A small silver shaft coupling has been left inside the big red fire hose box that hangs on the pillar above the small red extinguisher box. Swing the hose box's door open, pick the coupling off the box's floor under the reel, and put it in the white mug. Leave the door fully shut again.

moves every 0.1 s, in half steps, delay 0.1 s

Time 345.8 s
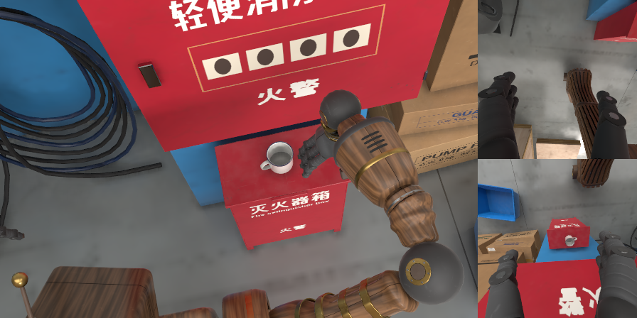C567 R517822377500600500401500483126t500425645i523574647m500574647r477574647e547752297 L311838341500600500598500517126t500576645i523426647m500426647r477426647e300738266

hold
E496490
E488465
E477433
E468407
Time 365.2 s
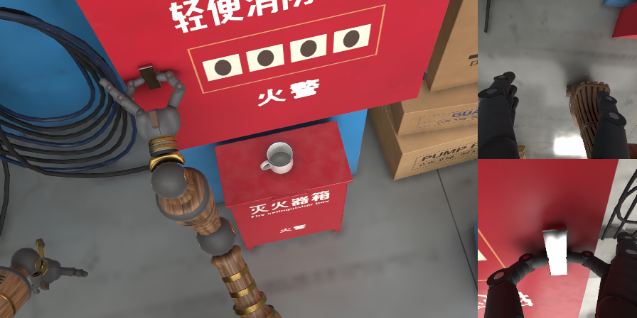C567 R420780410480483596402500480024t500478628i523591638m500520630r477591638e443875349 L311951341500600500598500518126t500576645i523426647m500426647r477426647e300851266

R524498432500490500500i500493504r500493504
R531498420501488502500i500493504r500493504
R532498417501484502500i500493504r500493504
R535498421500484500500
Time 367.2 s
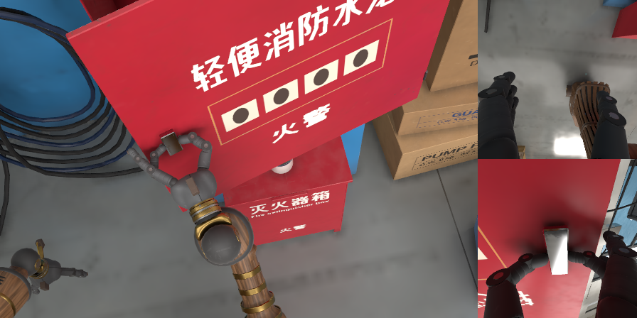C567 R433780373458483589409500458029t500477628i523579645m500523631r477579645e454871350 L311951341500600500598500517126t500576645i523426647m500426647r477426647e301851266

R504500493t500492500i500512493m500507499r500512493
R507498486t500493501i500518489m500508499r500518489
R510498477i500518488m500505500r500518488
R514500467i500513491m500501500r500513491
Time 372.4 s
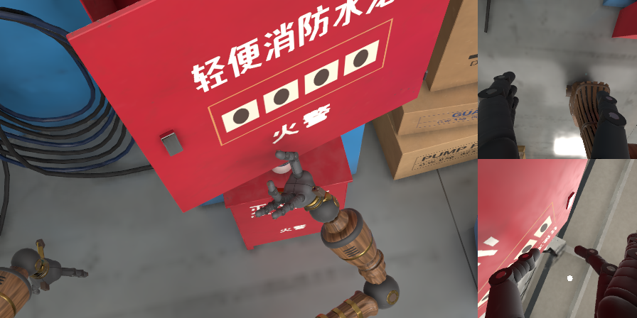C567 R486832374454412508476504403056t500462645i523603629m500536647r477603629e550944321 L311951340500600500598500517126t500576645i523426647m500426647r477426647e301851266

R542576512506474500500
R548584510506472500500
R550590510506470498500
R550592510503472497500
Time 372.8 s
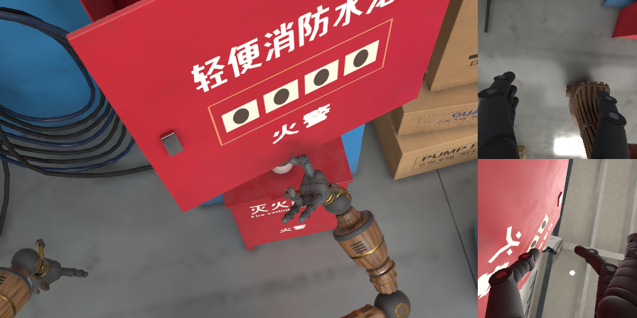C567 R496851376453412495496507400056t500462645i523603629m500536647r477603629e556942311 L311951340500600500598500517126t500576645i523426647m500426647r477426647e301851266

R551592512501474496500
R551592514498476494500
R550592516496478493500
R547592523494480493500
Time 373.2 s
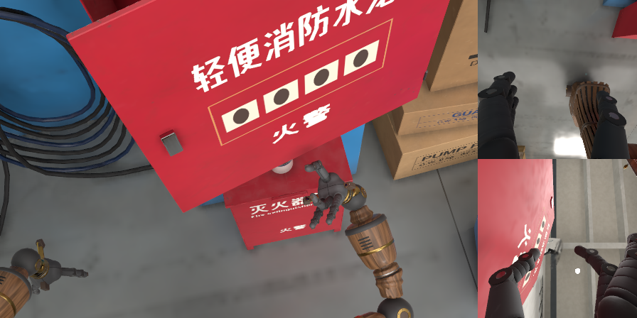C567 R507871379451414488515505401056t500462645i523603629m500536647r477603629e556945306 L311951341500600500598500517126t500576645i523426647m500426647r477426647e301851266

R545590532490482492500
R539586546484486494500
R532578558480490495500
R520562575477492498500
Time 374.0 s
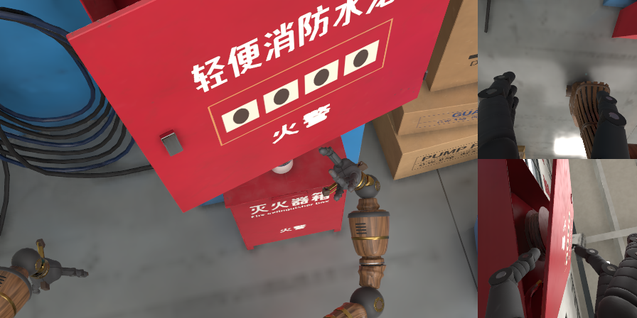C567 R515896408450414505529477407056t500462645i523603629m500536647r477603629e537966321 L311951341500600500598500517126t500576645i523426647m500426647r477426647e301851266

R495450534490502503500
R498444515
R499442504
R500442500498500501500
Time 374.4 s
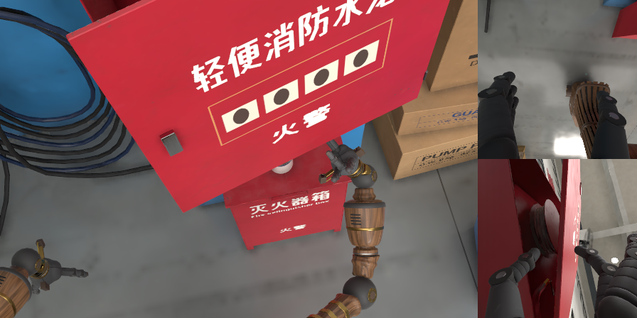C567 R515884413451413509529474408056t500462645i523603629m500536647r477603629e536963327 L311951340500600500598500517126t500576645i523426647m500426647r477426647e301851266

R499448498
R501468498
hold
R500498500
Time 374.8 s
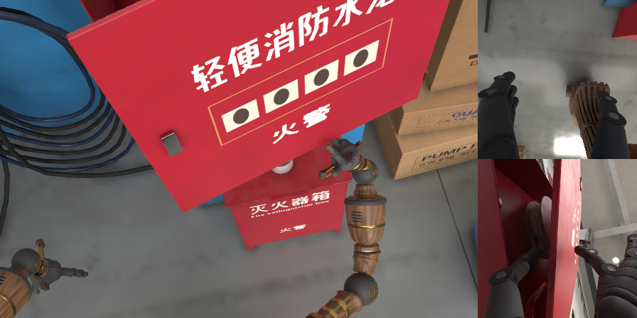C567 R515877413451413510529473408056t500462645i523603629m500536647r477603629e536961328 L311951340500600500598500517126t500576645i523426647m500426647r477426647e301851266

hold
Rt500504500m500496500
Rt500505500m500495500
Rt500505500m500495500
Rt500505500m500495500
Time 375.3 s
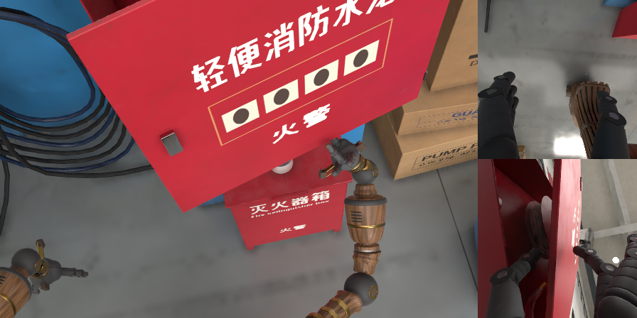C567 R515877413451413510529473408048t500466645i523603629m500532647r477603629e536961328 L311951341500600500598500517126t500576645i523426647m500426647r477426647e301850266

Rt500505500m500495500
Rt500505500m500495500
Rt500505500m500495500
Rt500505500m500495500
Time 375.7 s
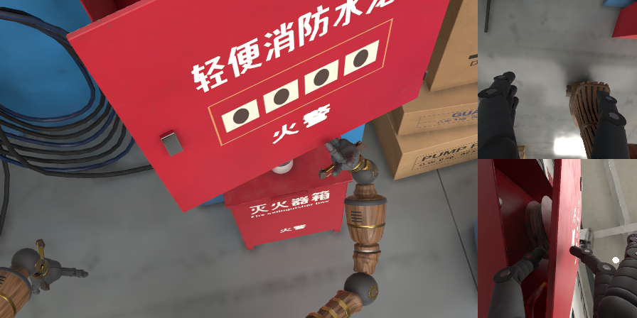C567 R515877413451413510529473408038t500471645i523603629m500526647r477603629e536961328 L311951341500600500598500517126t500576645i523426647m500426647r477426647e301850266

Rt500506500m500495500
Rt500506500m500495500
Rt500506500m500495500
Rt500506500m500495500
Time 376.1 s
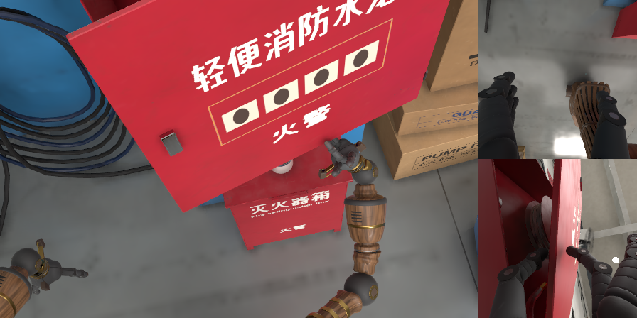C567 R515877413451413510529473408026t500477645i523603629m500521647r477603629e536961328 L311951341500600500598500517126t500576645i523426647m500426647r477426647e301850266

Rt500506500m500495500
Rt500506500m500495500
Rt500506500m500495500
Rt500506500m500495500
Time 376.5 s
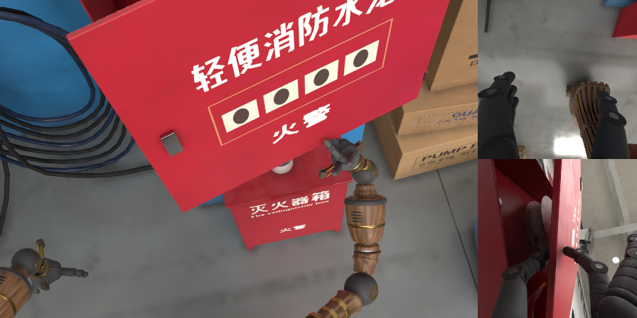C567 R515877413451413510529473408014t500483645i523603629m500515647r477603629e536961328 L311951341500600500598500517126t500576645i523426647m500426647r477426647e301850266

Rt500505500m500495500
Rt500505500m500500499
Rt500506497i500499501m500491496r500499501
Rt500515492i500496503m500476488r500495504
Rt500523486i500494505m500464478r500494505
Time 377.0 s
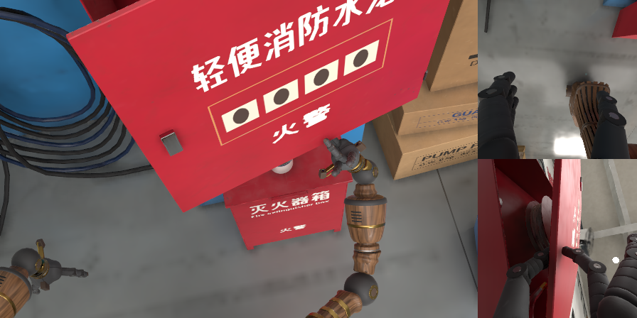C567 R515877413451413510529473408007t500488645i523602630m500513646r477602630e536961328 L311951341500600500598500517126t500576645i523426647m500426647r477426647e301850266

Rt500525486i500494505m500462476r500494505
R501500498i500494505r500494505
R509500487500494500500i500494505m500464477r500494505
R516500473500486500500i500493505r500493505
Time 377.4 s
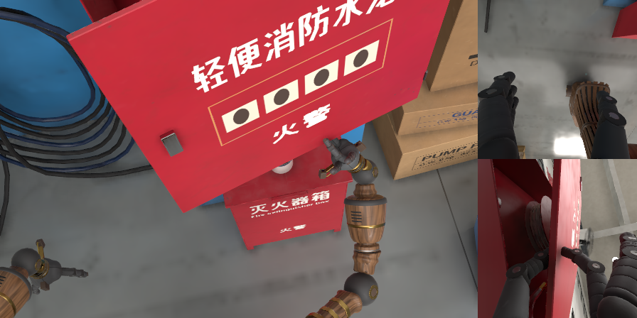C567 R515877412451413509531473409005t500488645i523594636m500511645r477594636e537960328 L311951341500600500598500517126t500576645i523426647m500426647r477426647e301850266

R526500456500480500500i500493504m500465478r500493504
R533500446500476500500i500493504r500496503
R537500445500474500500i500493504r500495503
R540500448500472500500t500525485i500493504r500495503
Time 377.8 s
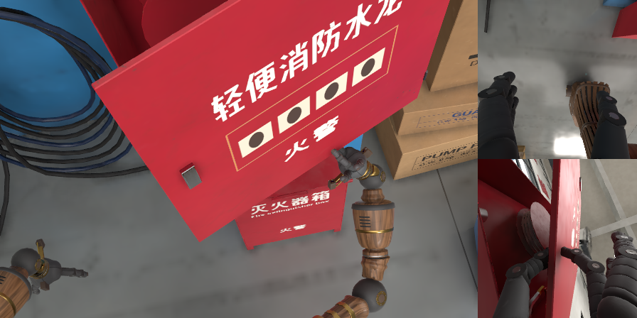C567 R521877401450413500546474415005t500488645i523586641m500511645r477588640e544957321 L311951340500600500598500517126t500576645i523426647m500426647r477426647e301851266

R541500452500472500500i500493504r500498501
R544500454500474500500i500494503r500498501
R546500455500474500500
R551500456500472500500
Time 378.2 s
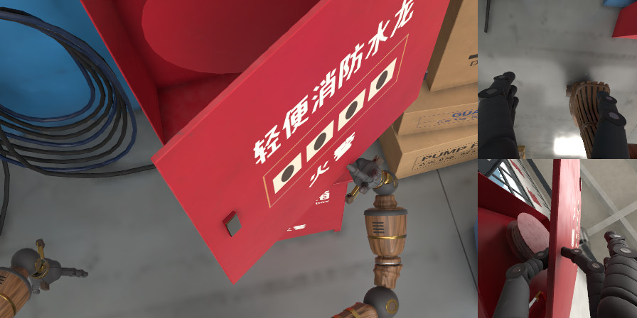C567 R530877391451413490562474426005t500488644i523579645m500511645r477584642e550952315 L311951340500600500598500517126t500576645i523426647m500426647r477426647e301851266

R552500460500472500500r500498501
R553500464500474500500
R555500467500474500500
R556500469500472500500
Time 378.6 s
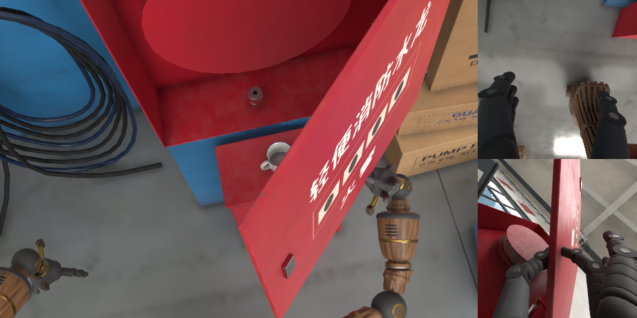C567 R541877382454413480575474440005t500488644i523578645m500511645r477583643e554947312 L311951340500600500598500517126t500576645i523426647m500426647r477426647e301851266

R559500472500472500500i500499500r500498501
R557500475500474500500
R553502480498478501500
R544502486500480500500
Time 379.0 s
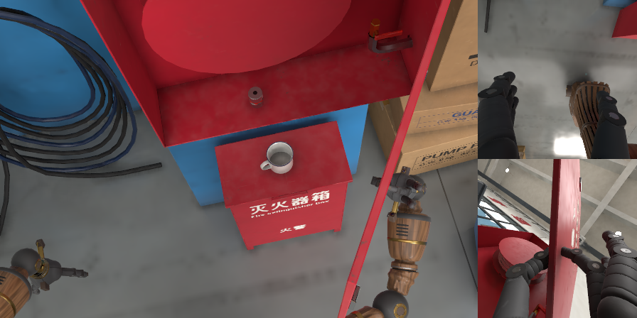C567 R553877376459413472586474456006t500488644i523577645m500511646r477581644e554945312 L311951340500600500598500517126t500576645i523426647m500426647r477426647e301851266

R533500491500484500500
R523500494500490500500
R512502497
R504502501500498500500
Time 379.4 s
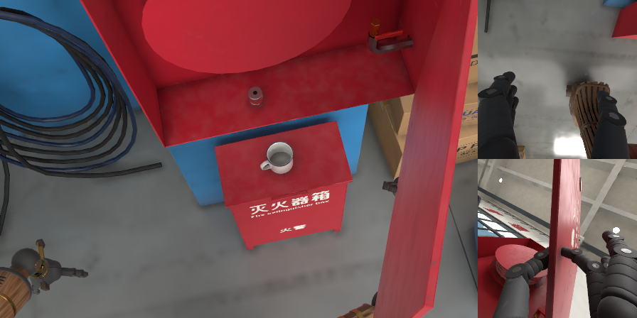C567 R559877374462413468589474463005t500488644i523577645m500511646r477581644e553945314 L311951340500600500598500517126t500576645i523426647m500426647r477426647e301851266

hold
hold
Rt500519490m500472485r500499500
Rt500507497m500490496
Rt500499500m500501500r500501500
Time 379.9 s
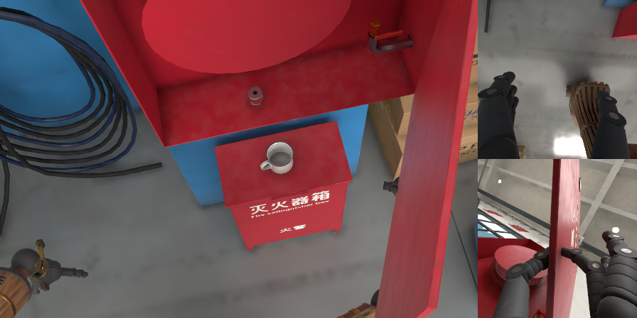C567 R559877375462413468589474463007t500487645i523577645m500512646r477580644e553946314 L311951340500600500598500517126t500576645i523426647m500426647r477426647e301851266

Rt500498500m500502500r500501500
Rt500497500m500503500
R500506500t500496500m500503500
R500524500t500487500i500511494m500512500r500510494
R500542500t500480500i500517491m500520500r500512493
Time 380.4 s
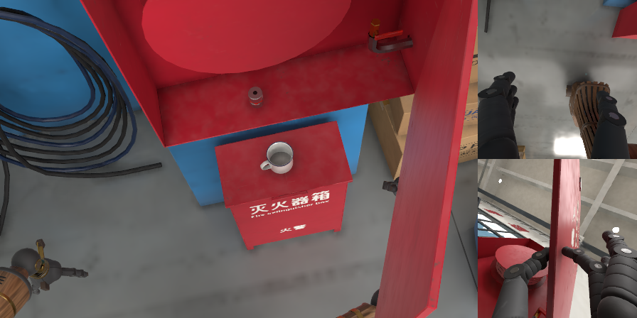C567 R559878375462413468589474463015t500483645i523578645m500516646r477582644e553946314 L311951340500600500598500517126t500576645i523426647m500426647r477426647e301850266

R499552498t500474500m500526500r500512492
R498554499t500479500i500514490m500520500r500509493
R489552497506506498500i500510492r500507494
R476548496512512499500i500508494r500508493
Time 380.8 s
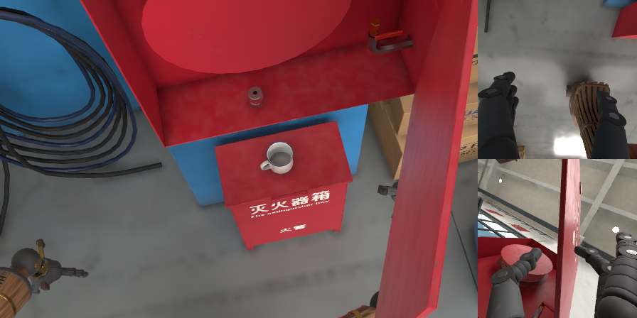C567 R558890375461413468589474463063t500459645i523596634m500541646r477595635e552951313 L311951340500600500598500517126t500576645i523426647m500426647r477426647e301850266

R459532492518516499500r500506495
R446516489525520500500
R439506489529524499500
R437502487530524496500
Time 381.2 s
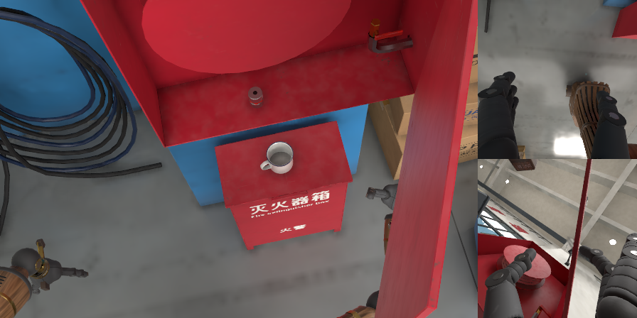C567 R549896373457419461583481447070t500455645i523602629m500543646r477602630e550954314 L311951341500600500598500517126t500576645i523426647m500426647r477426647e301850266

R436500486530522496500
R438498485531522498500
R439498487532522498500
R439498487532520498500
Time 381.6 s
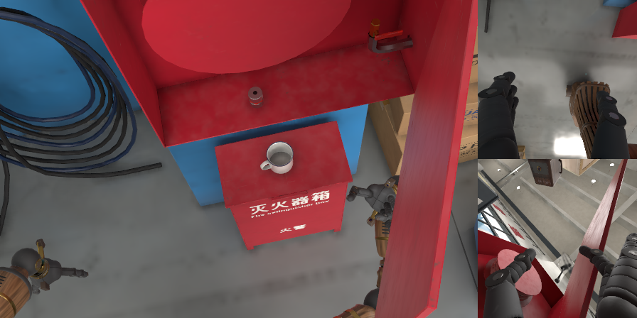C567 R535897370448429452572494431070t500455645i523602630m500543646r477602629e548955316 L311951341500600500598500517126t500576645i523426647m500426647r477426647e301850266

R440500485532520496500i500500499
R442500484532520496500
R445500485534518497500i500501499
R445502487534516497500
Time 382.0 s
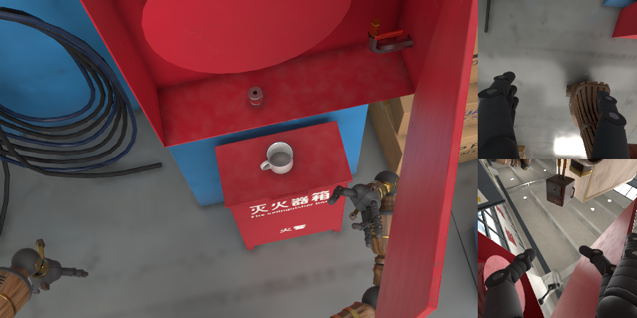C567 R521897367439444444561512422070t500455645i523601630m500543646r477602629e547955318 L311951340500600500598500517126t500576645i523426647m500426647r477426647e301850266

R445504487534516495500
R447504487534516495500
R452504490534516495500
R452504492534516495500
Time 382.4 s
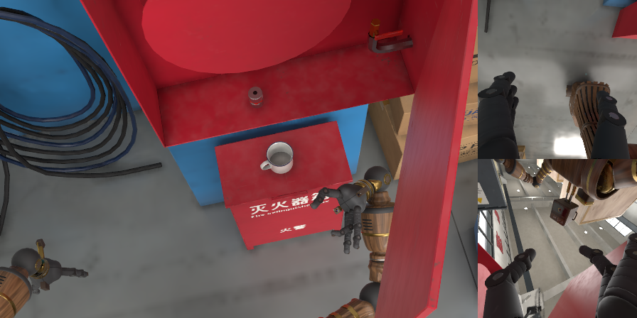C567 R509898364431461439552531421070t500455645i523603629m500543646r477602629e546954320 L311951340500600500598500517126t500576645i523426647m500426647r477426647e301850266

R453506494534514495500
R455506495536514495500
R458506498535514493500
R461506500535514493500
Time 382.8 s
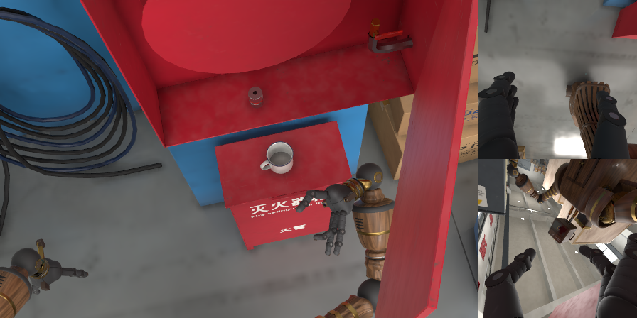C567 R499900363423480439545550426070t500455645i523603629m500543646r477602629e545953323 L311951341500600500598500517126t500576645i523426647m500426647r477426647e301850266

R462506504535514493500
R464504505535514493500
R467502507533512493500
R469502508535512493500
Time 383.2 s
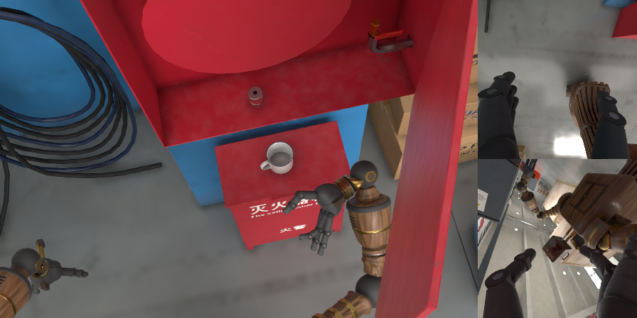C567 R491902364417499444541566438070t500455645i523603629m500543646r477602629e543951326 L311951341500600500598500517126t500576645i523426647m500426647r477426647e301850266

R471502509535512493500
R472500511535514491500
R475496515535514491500
R477494516535512491500
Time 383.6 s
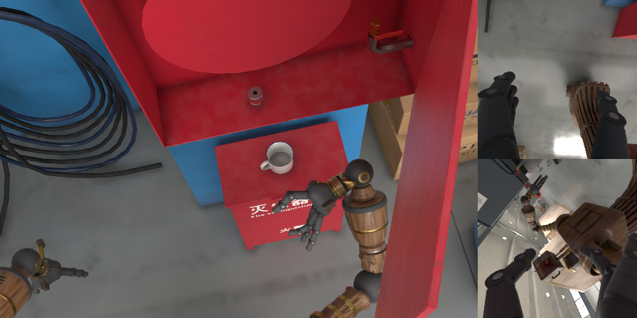C567 R484903367413518455541579453070t500455645i523603629m500543646r477602629e542948329 L311951341500600500598500517126t500576645i523426647m500426647r477426647e301850266

R480494518535512491500
R482492519535512491500
R486490518535512491500
R486488518535512491500
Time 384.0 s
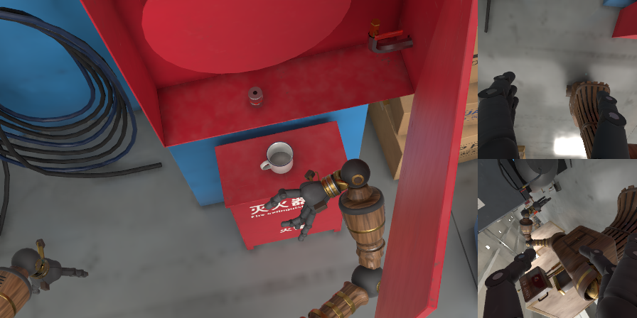C567 R480901371411534469543586472070t500455645i523603629m500543646r477602629e541945333 L311951341500600500598500517126t500576645i523426647m500426647r477426647e301850266

R489484520535512491500
R490482519534512489500
R493480520534512489500
R495480520534512489500
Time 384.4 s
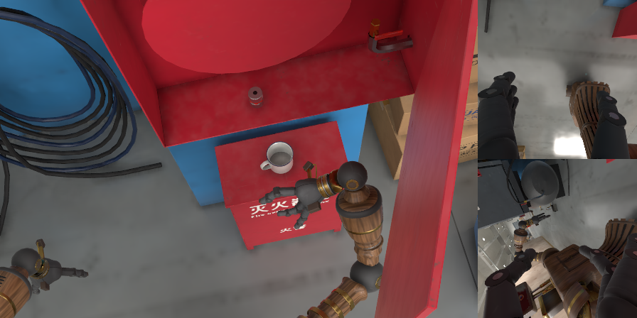C567 R478899376413547488548587491070t500455645i523603629m500543646r477602629e540941336 L311951341500600500598500517126t500576645i523426647m500426647r477426647e301850266

R497478519534512489500
R498476517534510489500
R500474516534510489500
R501474518534510489500
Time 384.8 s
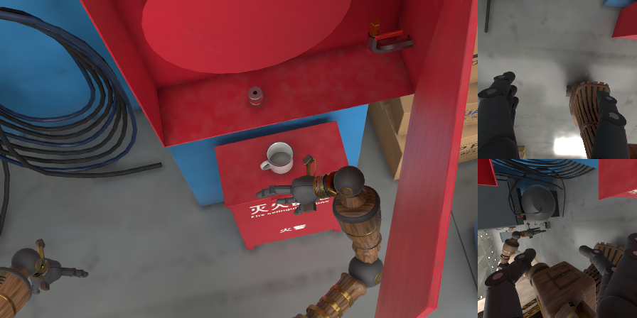C567 R477894380417555508555583509070t500455645i523603629m500543646r477602629e539937338 L311951341500600500598500517126t500576645i523426647m500426647r477426647e301850266

R501474520536510489500
R503472520536510487500
R505470517534510487500
R505470519534510487500
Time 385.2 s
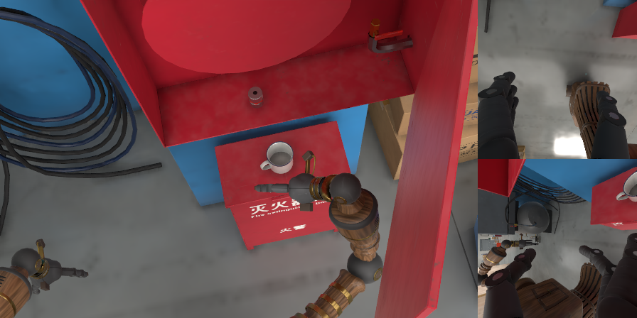C567 R478888385424557529564572526070t500455645i523603629m500543646r477602629e538934341 L311951341500600500598500517126t500576645i523426647m500426647r477426647e301850266

R506470521536508487500
R504470524536508487500
R505468526534508489500
R505468528534508487500
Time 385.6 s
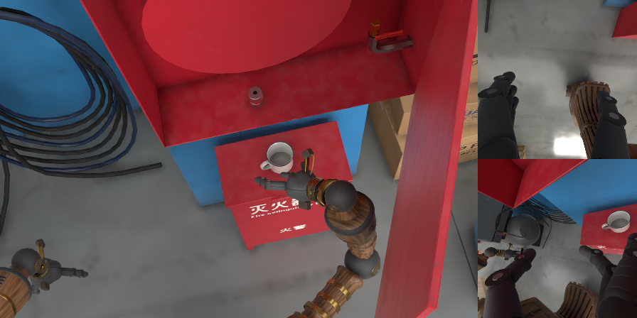C567 R479881391431554549573557539070t500455645i523603629m500543646r477602629e535931343 L311951341500600500598500517126t500576645i523426647m500426647r477426647e301850266

R504466532536508487500
R504466538536506487500
R503468545536506487500
R502470549534506487500
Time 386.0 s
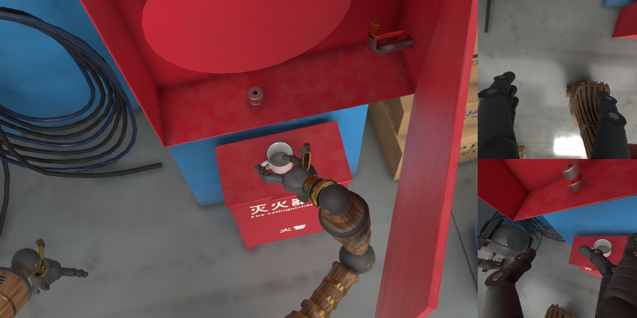C567 R480874399439546565580538548071t500455645i523603629m500543646r477602629e531930347 L311951340500600500598500517126t500576645i523426647m500426647r477426647e301850266

R501470558533506485500
R496472565533506485500
R493478568531506486500
R493486568528506487500
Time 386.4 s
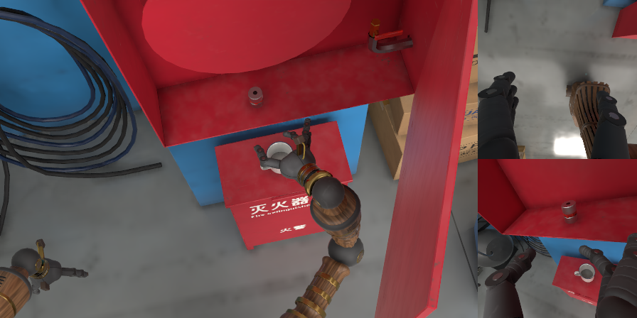C567 R480868412447534577584516551071t500455645i523603629m500543646r477602629e522932353 L311951341500600500598500517126t500576645i523426647m500426647r477426647e301850266

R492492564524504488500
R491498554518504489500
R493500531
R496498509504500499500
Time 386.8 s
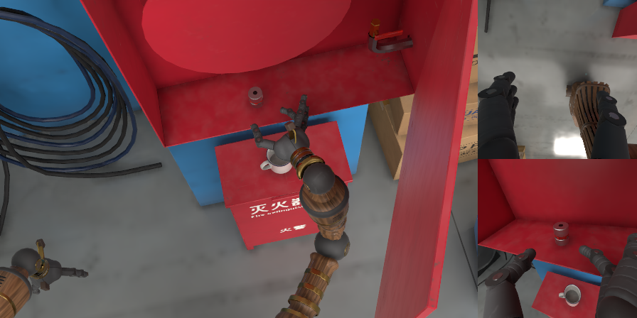C567 R478866425452527583587501550071t500455645i523603629m500543646r477602629e515934356 L311951341500600500598500517126t500576645i523426647m500426647r477426647e301850266

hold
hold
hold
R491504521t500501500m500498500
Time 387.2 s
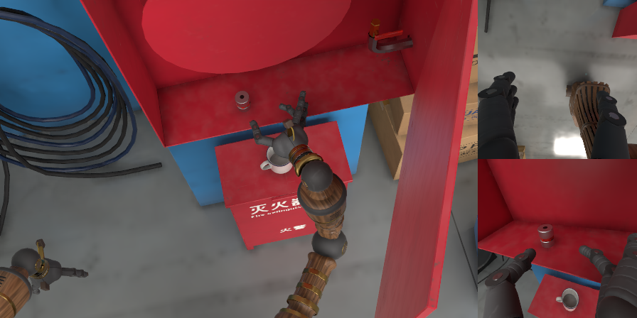C567 R478866426451526584586500550071t500455645i523603629m500543646r477602629e515934356 L311951341500600500598500517126t500576645i523426647m500426647r477426647e301851266

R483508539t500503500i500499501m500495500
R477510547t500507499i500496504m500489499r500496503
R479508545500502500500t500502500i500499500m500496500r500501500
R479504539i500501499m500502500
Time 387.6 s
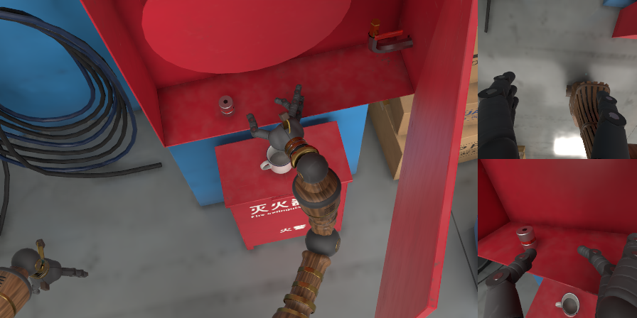C567 R474868434451526583586500550060t500458645i523601631m500537646r477601631e507934360 L311951341500600500598500517126t500576645i523426647m500426647r477426647e301850266

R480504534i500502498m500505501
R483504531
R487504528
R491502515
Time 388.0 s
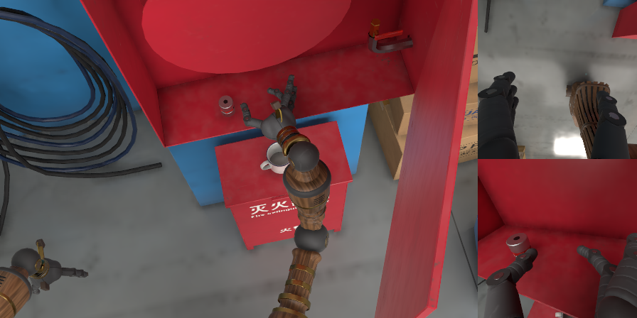C567 R470869442452526584587500550065t500458645i523602629m500540647r477603629e500934362 L311951341500600500598500517126t500576645i523426647m500426647r477426647e301850266

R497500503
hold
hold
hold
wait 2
